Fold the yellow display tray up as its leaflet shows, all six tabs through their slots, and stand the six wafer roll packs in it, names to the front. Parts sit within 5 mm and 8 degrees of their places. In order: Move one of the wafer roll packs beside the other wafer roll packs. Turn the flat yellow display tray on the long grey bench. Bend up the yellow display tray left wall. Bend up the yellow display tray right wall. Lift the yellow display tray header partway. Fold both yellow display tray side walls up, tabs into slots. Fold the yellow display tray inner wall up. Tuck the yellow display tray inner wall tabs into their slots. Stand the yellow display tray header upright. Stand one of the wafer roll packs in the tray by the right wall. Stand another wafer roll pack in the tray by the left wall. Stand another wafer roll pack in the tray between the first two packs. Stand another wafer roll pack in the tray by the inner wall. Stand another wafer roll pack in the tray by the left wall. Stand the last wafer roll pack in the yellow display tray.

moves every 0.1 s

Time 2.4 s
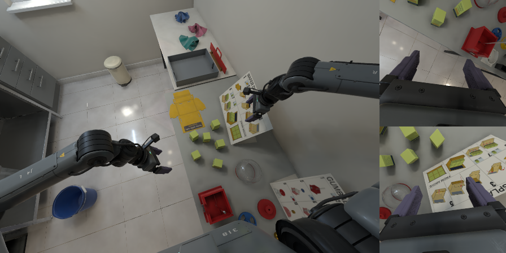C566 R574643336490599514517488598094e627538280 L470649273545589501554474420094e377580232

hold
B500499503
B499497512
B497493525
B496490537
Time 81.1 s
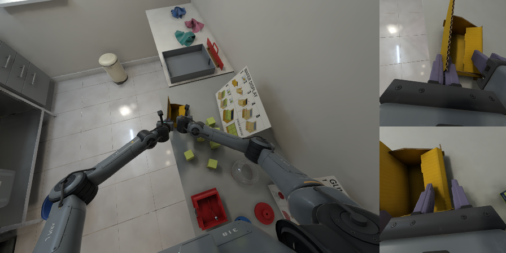C566 R490692354500576565600500501038e571632282 L463685345499571571600500501007e406615244

R502514498499500500471
R505510499
R506505499
R506503499
R507503500
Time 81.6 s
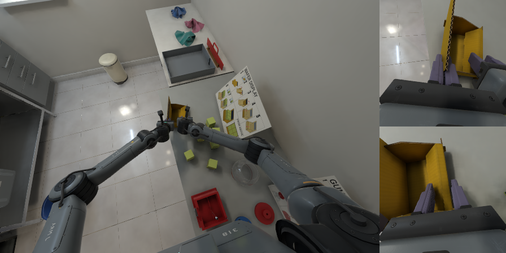C566 R490696354498577564600501501031e571632281 L464685345500570571600500500007e406615244

hold
R502502500500500499500
hold
hold
R500502500500500500494
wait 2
R502506500
R503510500499500501500
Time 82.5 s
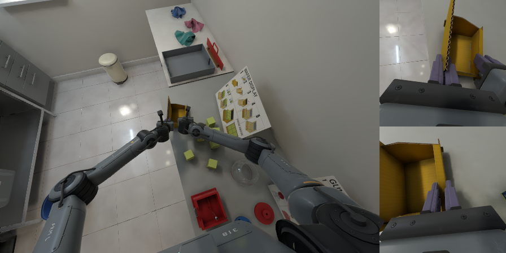C566 R492696354499577564600500501015e572632281 L464685345500570571600500501007e406615244

R504513499
R504517499
R505519499498500499500
R505519498
R505518498
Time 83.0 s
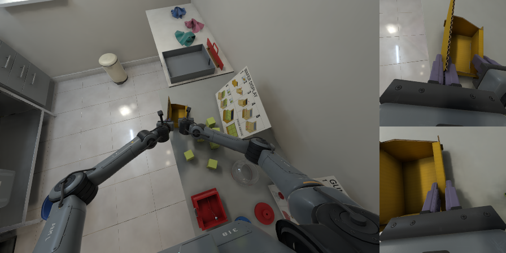C566 R492699354498577564600501501016e572632281 L464685345500570571600500501007e406615244

R506518498
R506519498
hold
hold
R505517498499500497507
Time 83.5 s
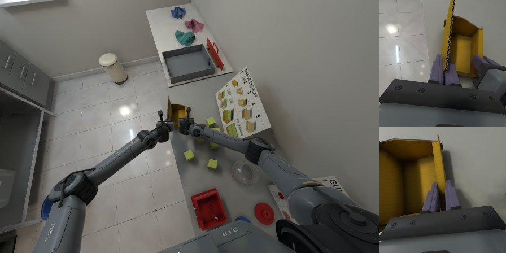C566 R492699354498577564600502501016e572632280 L464685344500570571600500501007e406615244

R505516498500500495500
R506516498500500494500
R506516498500500495500
R506516498499500496500
R506516498499500495500
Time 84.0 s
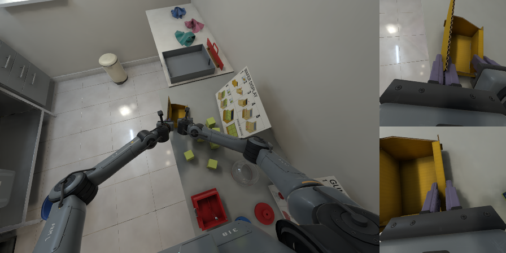C566 R492699354503577564600496501017e569632282 L464685345500570571600500501007e406615244

hold
hold
R503510499500500500500
R501504499500500502515e502503496 L499501499500500500525
R500503499500500502500
